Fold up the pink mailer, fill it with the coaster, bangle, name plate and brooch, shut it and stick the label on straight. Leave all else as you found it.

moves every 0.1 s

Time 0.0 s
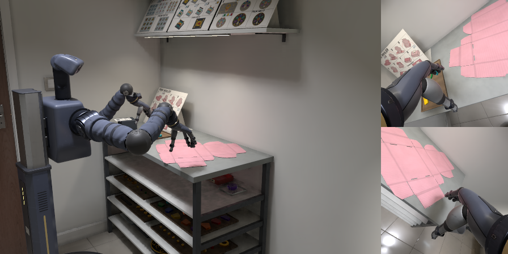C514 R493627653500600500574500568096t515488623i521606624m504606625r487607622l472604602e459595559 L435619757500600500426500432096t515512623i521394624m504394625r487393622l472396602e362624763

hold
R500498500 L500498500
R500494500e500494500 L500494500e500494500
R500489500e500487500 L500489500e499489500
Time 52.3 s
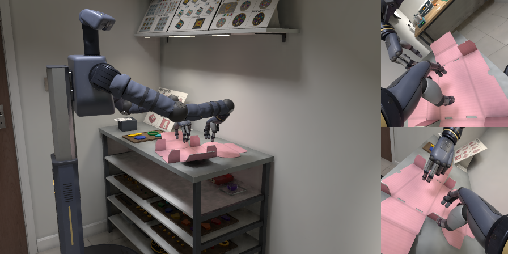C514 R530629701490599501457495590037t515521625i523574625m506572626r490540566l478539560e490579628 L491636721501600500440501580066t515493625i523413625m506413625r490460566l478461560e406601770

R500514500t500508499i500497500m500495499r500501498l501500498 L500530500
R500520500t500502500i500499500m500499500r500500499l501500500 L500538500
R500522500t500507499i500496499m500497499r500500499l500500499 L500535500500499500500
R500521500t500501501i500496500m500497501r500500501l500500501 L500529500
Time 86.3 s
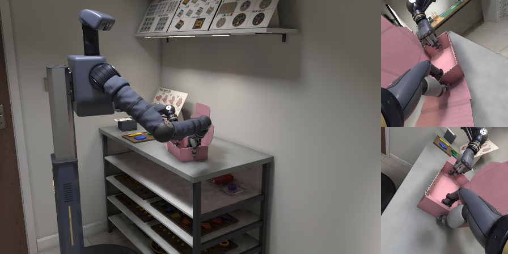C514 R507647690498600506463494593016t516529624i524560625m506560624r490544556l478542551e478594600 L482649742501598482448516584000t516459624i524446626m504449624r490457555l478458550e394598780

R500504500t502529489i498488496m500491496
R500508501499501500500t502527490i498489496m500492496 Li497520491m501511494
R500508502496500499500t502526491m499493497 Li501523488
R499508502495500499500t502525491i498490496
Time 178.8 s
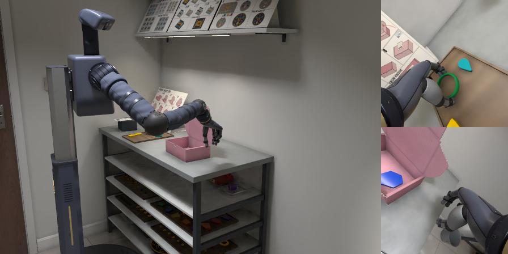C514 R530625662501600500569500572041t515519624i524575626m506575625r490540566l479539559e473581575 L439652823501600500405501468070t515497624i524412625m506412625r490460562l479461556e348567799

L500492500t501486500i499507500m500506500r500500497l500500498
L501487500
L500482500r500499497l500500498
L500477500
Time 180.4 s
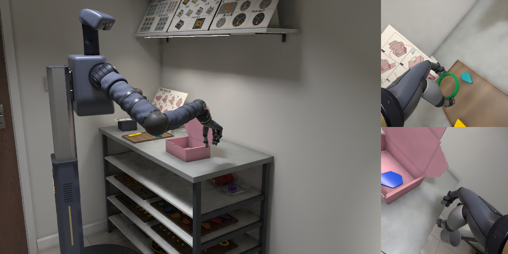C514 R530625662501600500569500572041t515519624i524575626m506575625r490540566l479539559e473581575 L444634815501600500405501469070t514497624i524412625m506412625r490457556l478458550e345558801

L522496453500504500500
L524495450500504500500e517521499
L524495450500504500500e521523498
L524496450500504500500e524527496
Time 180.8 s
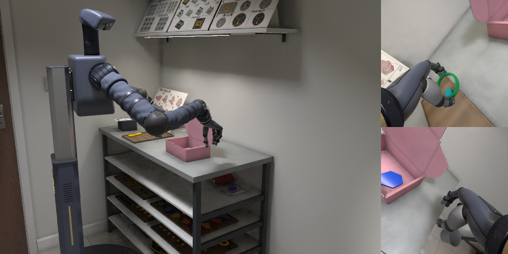C514 R530625662500600500569500572041t515519624i524575626m506575625r490540566l479539559e473581575 L454632794501600500403501475070t514497624i524412625m506412625r490457556l478458550e352567800

L524497450500504500500e527529494
L524496450500504500500
L525495450500504500500
L525496449500504500500
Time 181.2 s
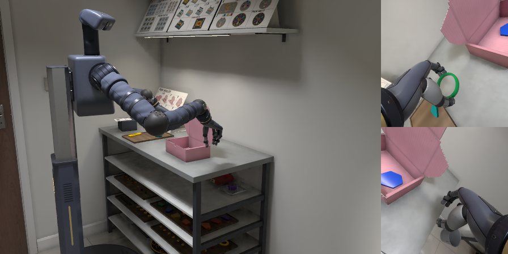C514 R530625662501600500569500572041t515519624i524575626m506575625r490540566l479539559e473581575 L466630772501600500402501481070t514497624i524412625m506412625r490457556l478458550e365580797

L524496449500504500500
L524496450500504500500
L525497450500504500500
L526498451500503500500e543517476
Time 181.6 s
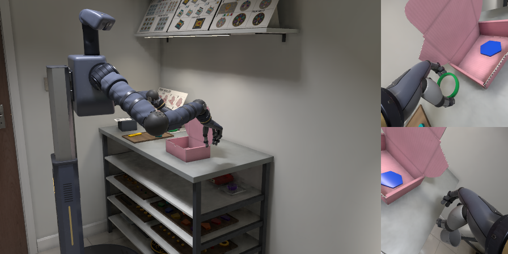C514 R530625662501600500569500572041t515519624i524575626m506575625r490540566l479539559e473581575 L477628750501600500401501487070t514497624i524412625m506412625r490457556l478458550e384592788

L528499452500503499500e543513474
L530500452499503499500
L530501453499503500500
L529502453500503500500
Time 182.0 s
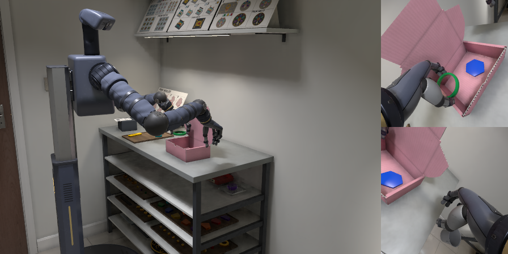C514 R530625662501600500569500572041t515519624i524575626m506575625r490540566l479539559e473581575 L490629728501600499400501491070t514497624i524412625m506412625r490457556l478458550e403597776

L528503454500503499500
L526505457500503499500
L521513466500502500500e523501474
L514522477500502500500
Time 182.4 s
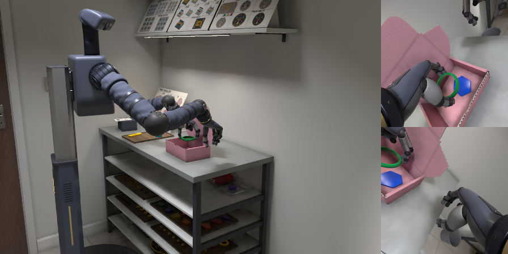C514 R530625662500600500569500572041t515519624i524575626m506575625r490540566l479539559e473581575 L502632710501600500400501495070t514497624i524412625m506412625r490457556l478458550e417599761

L507530489
L502535497
L499532500
L499525500
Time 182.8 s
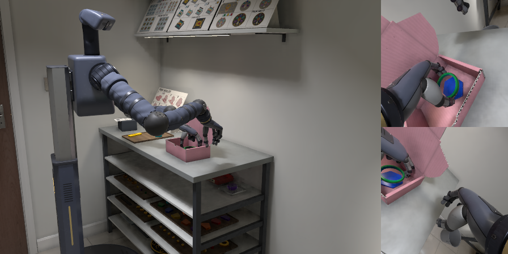C514 R530625662501600500569500572041t515519624i524575626m506575625r490540566l479539559e473581575 L504646707501600500400501497070t514497624i524412625m506412625r490457556l478458550e416603757

L499516500
L500508500
L500503500
hold
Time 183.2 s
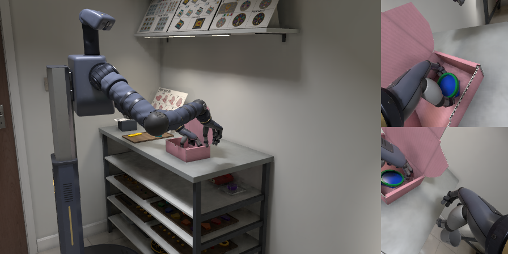C514 R530625662500600500569500572041t515519624i524575626m506575625r490540566l479539559e473581575 L504650707501600500400501497070t514497624i524412625m506412625r490457556l478458550e414604756

hold
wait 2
Lt501493500i500504500m500503499
Lt499500500i500501500m500501500
Lt500501500i500498500m500498500
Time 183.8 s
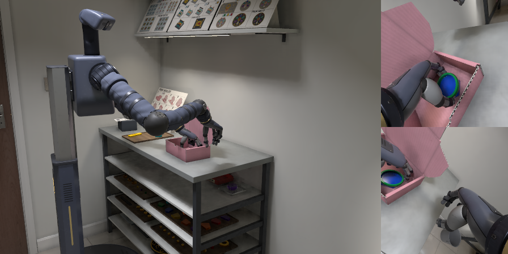C514 R530625662500600500569500572041t515519624i524575626m506575625r490540566l479539559e473581575 L504650707501600500400501497071t514498624i524412625m506412625r490457556l478458550e414604756

Lt500502500i500497500m500497500
Lt500503500i500496500m500496500
Lt500503500i500496500m500496500
Lt500501500r500501502l500501501
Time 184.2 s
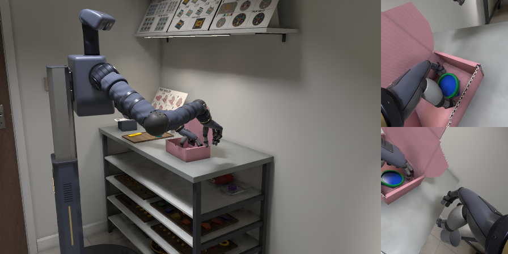C514 R530625662500600500569500572041t515519624i524575626m506575625r490540566l479539559e473581575 L504650707501600500400501497080t514501624i524407625m506407625r490457556l478458550e414604756

Lt501500500r500502506l501502505
L500496500t501499500r500502504l500502504
L500489500r500503504l501501506
L500478501r500502504
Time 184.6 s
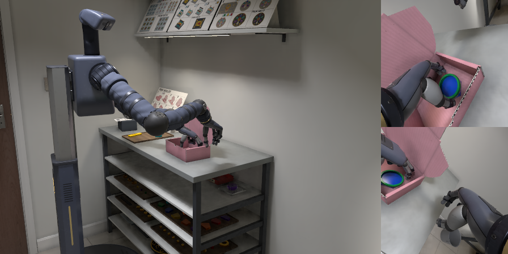C514 R530625662500600500569500572041t515519624i524575626m506575625r490540566l479539559e473581575 L504647707501600500400501497079t515501624i524406625m506406625r490460561l478461556e415603756

L500466500l501500504
L498461504t500498500i500501500m500501500r500499504l500500502e508487511
L493463510500501500500r500500502
L487473521500504500500t500496501r500499501
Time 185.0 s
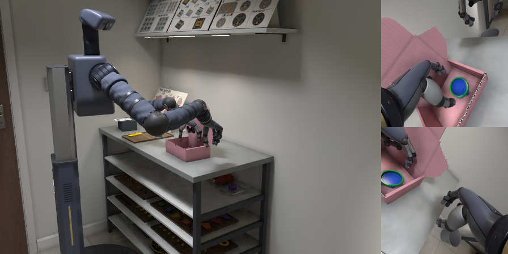C514 R530625662500600500569500572041t515519624i524575626m506575625r490540566l479539559e473581575 L502631710502600500400502498077t515499624i524407625m506407625r491460566l479461559e417599761

L480485533500506500500t500491501i500504500m500504500r500499499l500500499
L475492542500507500500t500497500i500501500m500501500r500499500l500500501
L472496545500507501500t500495500i500502500m500502500l501500500
L471498546500508501500t500501500i500503500m500503500l500500501
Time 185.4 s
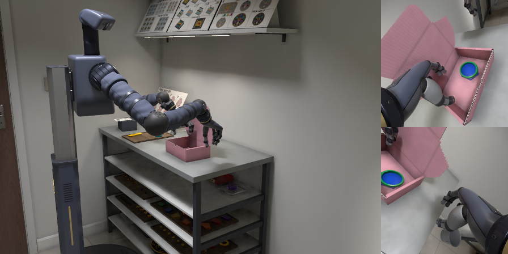C514 R530625662500600500569500572041t515519624i524575626m506575625r490540566l479539559e473581575 L490628729502600500400502509069t515493624i524409625m506409625r491459565l479461559e404596776

L471499546499508500500t500497500i500503500m500503500e458482538
L470499546499508500500t499500500i500503500m500503500
L469499545500508501500t500497500m500501500
L467500543500508501500t500493500i500504500m500504500r499500498l501500498
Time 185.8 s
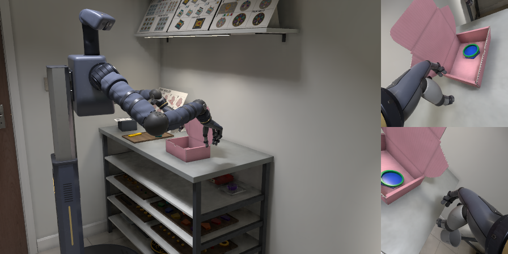C514 R530625662500600500569500572041t515519624i524575626m506575625r490540566l479539559e473581575 L476628748502600499402502521064t515491625i524413625m506412625r491459565l478461560e384587792

L465501541500507500500t500499500i500501500m500501500r499500501l501500500
L462502539500507500500t500496500i500504500m500504500r500500499l500500499
L461502539500508500500t500500499i500501500m500501500r500500501l500500501
L461503538500508500500t500495500i500503500m500503500r500500499l500500499
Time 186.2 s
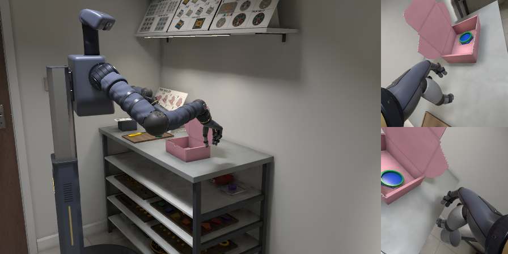C514 R530625662500600500569500572041t515519624i524575626m506575625r490540566l479539559e473581575 L462628764502600499405502531057t515488624i524416625m506416625r490460565l479461559e363574800

L461503538499508501500t500499500i500501500m500501500r500500501l500500501
L461503538499508501500t500495500i500504500m500504500r500500499l500500499
L462502538500508500500t500499500i500501500m500501500r500500501l500500501
L461502538500508500500t500495500i500503500m500503500r500500499l501500499
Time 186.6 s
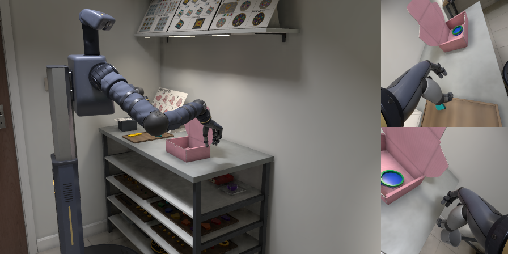C514 R530625662500600500569500572041t515519624i524575626m506575625r490540566l479539559e473581575 L442629783502600499410502544051t515484624i524419625m506418625r490460565l478461559e347558802

L461502538500508500500t500499500i500501500m500501500r500500501l501500501
L461503538500508501500t500495500i500503500m500503500r500500499l501500499
L461503538500508501500t500501500i500501500m500501500r500500501l500500501
L461503537500508500500t500496500i500503500m500503500r500500499l500500499
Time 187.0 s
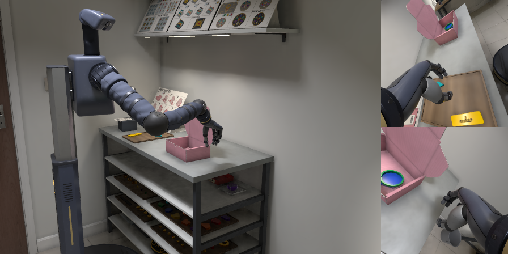C514 R530625662500600500569500572041t515519624i524575626m506575625r490540566l479539559e473581575 L424630800501600499416502554046t515481624i524421625m506421625r490460565l479461559e339545800

L461503537500508500500t500501500i500503500m500503500r500500501l500500501
L461502537499508500500t500497500i500502500m500502500
L463502535500508500500t500493499i500504500m500504499r500500499l500500499
L470502529500507500500t500501500i500502500m500502500r500500501l500501500
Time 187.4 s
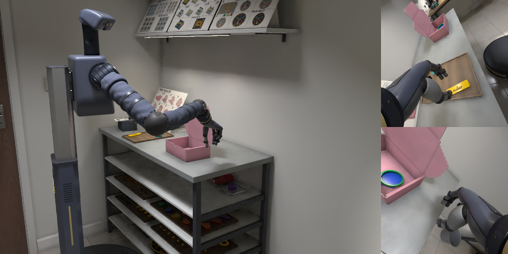C514 R530625662500600500569500572041t515519624i524575626m506575625r490540566l479539559e473581575 L407631815502600498423502563037t515477624i524425625m506425625r490460565l479461559e336539799

L479502521500505501500i500501500
L488501512r500500501l500500501
hold
hold
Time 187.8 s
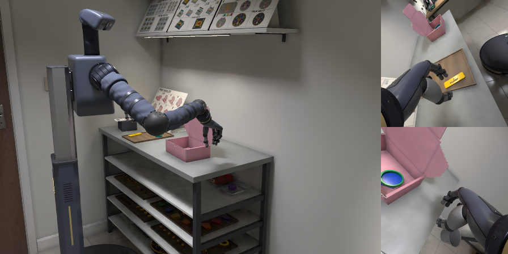C514 R530625662500600500569500572041t515519624i524575626m506575625r490540566l479539559e473581575 L402632819501600498425502566041t515481624i524425625m506425625r490460566l478461560e336539799

hold
hold
L504507496
L509516492
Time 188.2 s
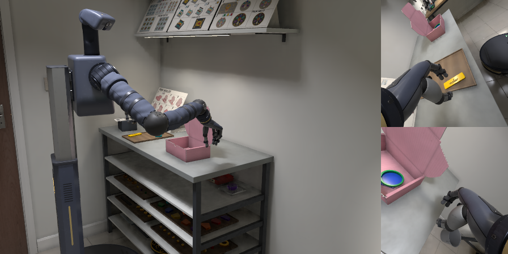C514 R530625662501600500569500572041t515519624i524575626m506575625r490540566l479539559e473581575 L404634818501600498425502566041t515481624i524425625m506425625r490460566l478461560e337540799

L514524488
L516530486
L512530488
L507526493
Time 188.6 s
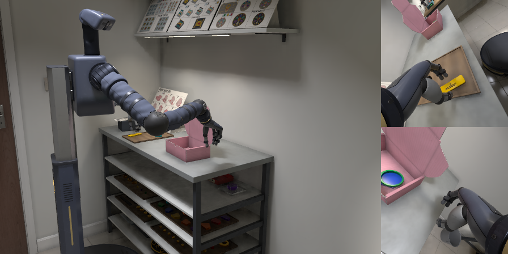C514 R530625662500600500569500572041t515519624i524575626m506575625r490540566l479539559e473581575 L409646813501600498424502566041t515481624i524425625m506425625r490460566l478461560e340550800

L503520497
L500515499
L500511500
L500507500
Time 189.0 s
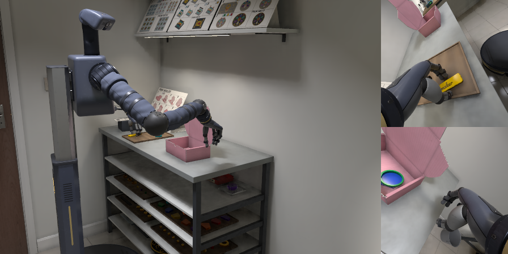C514 R530625662501600500569500572041t515519624i524575626m506575625r490540566l479539559e473581575 L410652813501600498425502566039t516479624i524425625m506425625r490460566l478461560e342555800

hold
hold
L499504501t500493500i500509500m500508500
Lt500489500i500512500m500512500
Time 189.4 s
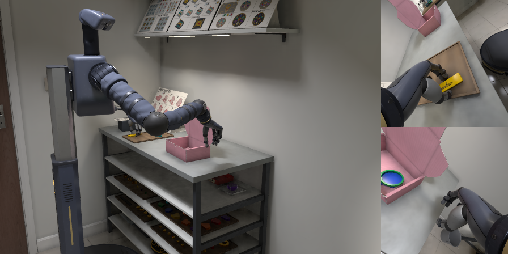C514 R530625662501600500569500572041t515519624i524575626m506575625r490540566l479539559e473581575 L410652813500600499424501566033t516478624i524430626m506429625r490460566l478461560e342555800

L500504500i500513500m500512500
Lt499489500i500506500m500505500
Lt499498499i500501499m500501499
Lt500493498i499502499m500502499r500500499l501500499
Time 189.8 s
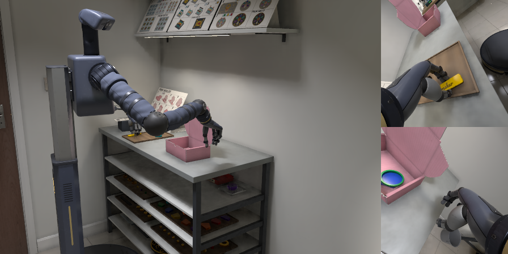C514 R530625662501600500569500572041t515519624i524575626m506575625r490540566l479539559e473581575 L410652813500600499424501565026t515476625i524436626m506435625r490460566l478461560e342555800

Lt500489497i499505498m500504498r500500497l501500497
Lt501486497m500505498
L501502499r500500497l501500497
L501498499i499505499r500500497l501500497
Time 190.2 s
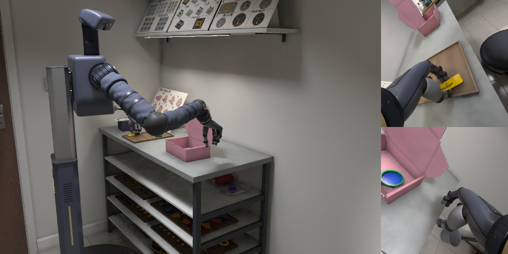C514 R530625662501600500569500572041t515519624i524575626m506575625r490540566l479539559e473581575 L410652813500600499424501565024t516475625i524437625m506436625r490460563l479461556e342555800

L501493499
L501487500r500500497l500500498
L500482499r500500497l500500498
L500477500
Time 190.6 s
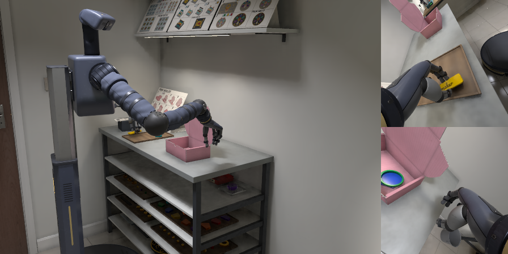C514 R530625662500600500569500572041t515519624i524575626m506575625r490540566l479539559e473581575 L410646813501600498425502566024t516475625i523436626m506436625r490460559l479461553e341552800

L500471500
L500467500r500499498l500499499
L500473500
L500487500
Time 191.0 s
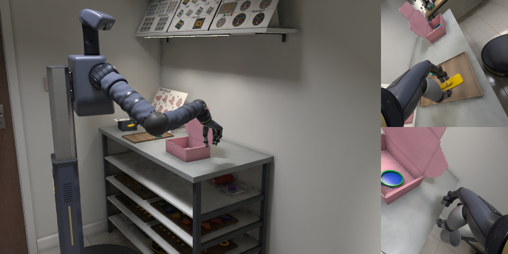C514 R530625662500600500569500572041t515519624i524575626m506575625r490540566l479539559e473581575 L410634813501600499425502566024t516475625i523436626m506436625r491459557l479460552e338543800

Lr499499499l500499499
hold
hold
Lt500487497r500498499l500499499
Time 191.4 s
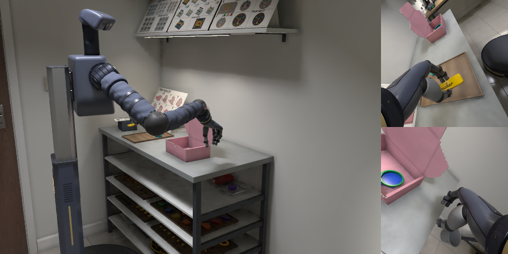C514 R530625662500600500569500572041t515519624i524575626m506575625r490540566l479539559e473581575 L410634813501600498424502566024t516475625i523436626m506436625r490459556l478459551e338542800

L501500498
L506499494
L512499488500499500500
L522498478500498500500
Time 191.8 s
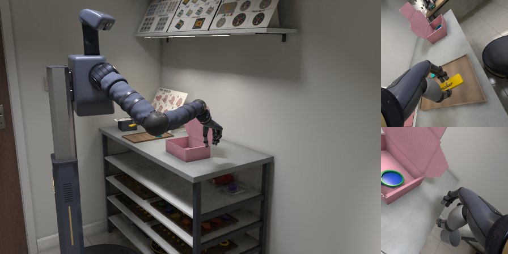C514 R530625662500600500569500572041t515519624i524575626m506575625r490540566l479539559e473581575 L414634809501600498424502565024t515474624i523436626m506436625r490457556l478458551e338543800

L530497470500498500500
L535496465500497500500
L537496463500497499500
L537496462500497499500
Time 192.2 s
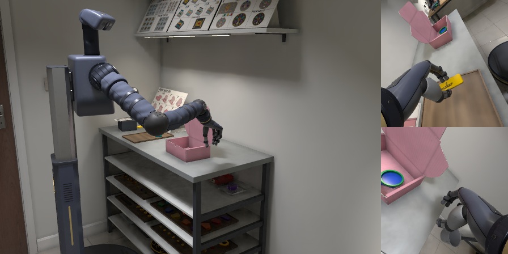C514 R530625662500600500569500572041t515519624i524575626m506575625r490540566l479539559e473581575 L430632794501600498421502562024t515474624i523436626m506436625r490457556l478458551e341550801

L537496462500497500500e518521503
L537496463500497500500
L538496463500496500500
L537497462500496500500
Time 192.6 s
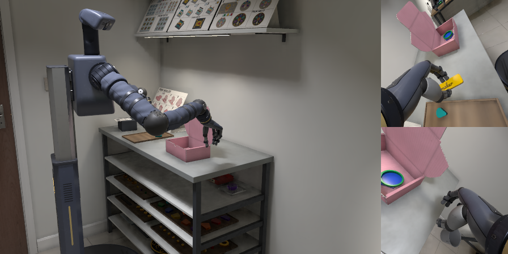C514 R530625662501600500569500572041t515519624i524575626m506575625r490540566l479539559e473581575 L447631777501600498418502558024t515474624i523436626m506436625r490457556l478458551e351561802

L537496462500497499500
L537496463500497499500
L537496463500497500500
L537496462500497500500
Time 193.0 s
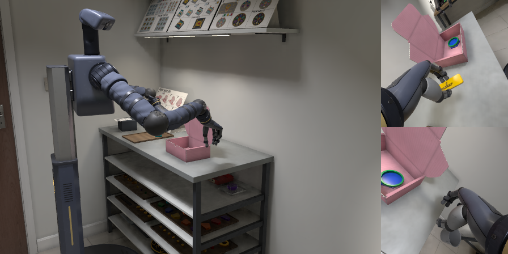C514 R530625662501600500569500572041t515519624i524575626m506575625r490540566l479539559e473581575 L464629761501600498416502554024t515474624i523436626m506436625r490457556l478458551e367573800

L536496462500497500500
L536497462500497500500
L535498461500497499500t502488497i500506498e543516484
L533500459500497499500
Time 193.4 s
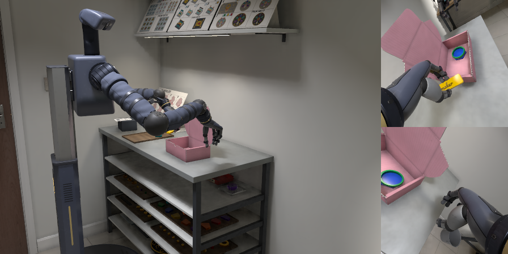C514 R530625662501600500569500572041t515519624i524575626m506575625r490540566l479539559e473581575 L480628744501600498413502550023t515474624i524436625m506436625r490457556l478458551e386582794

L530502459500497500500
L527507462500498500500
L522512468500498499500
L514521479
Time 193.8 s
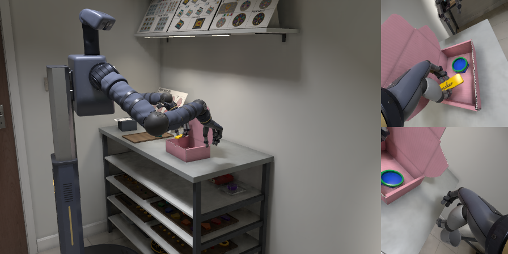C514 R530625662500600500569500572041t515519624i524575626m506575625r490540566l479539559e473581575 L491633728501600498412502547023t516474624i524436625m506436625r490457556l478458551e401588784

L507530489
L502535496
L500535499
L499529500
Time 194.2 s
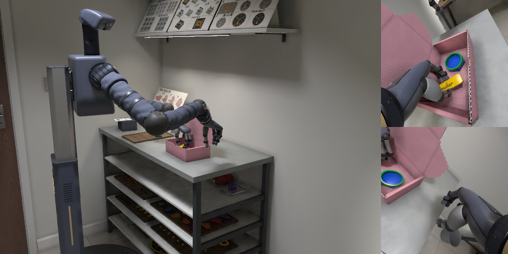C514 R530625662501600500569500572041t515519624i524575626m506575625r490540566l479539559e473581575 L493648727501600498412502547023t516474624i524436625m506436625r490457556l478458551e402594779

L499523500
L500515500
L500507500
L500502500
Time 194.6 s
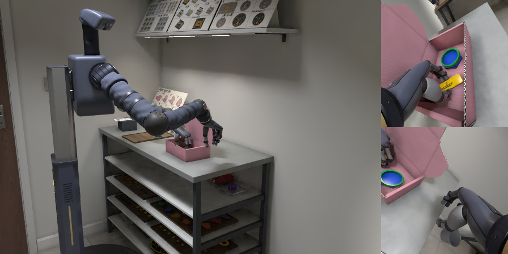C514 R530625662501600500569500572041t515519624i524575626m506575625r490540566l479539559e473581575 L493653727502600498412502547023t516474624i524436625m506436625r490457556l478458551e401596777

L499502500
hold
hold
L500500500
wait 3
Lt501492498i499504499m500503499
Lt500499500i500501500m500501500
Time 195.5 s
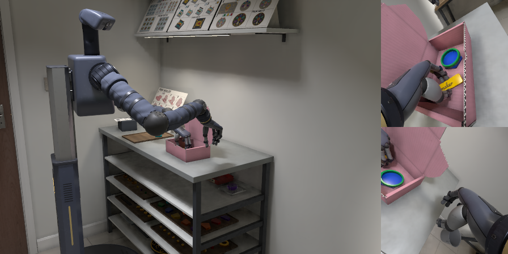C514 R530625662500600500569500572041t515519624i524575626m506575625r490540566l479539559e473581575 L493653726502600498412502547024t516475624i524436625m507436625r490457556l478458551e402596777

Lt500501500i500499500m500499500
Lt500502500i500497500m500497500
Lt500503500i500496500m500496500
Lt500504500i500496500m500496500
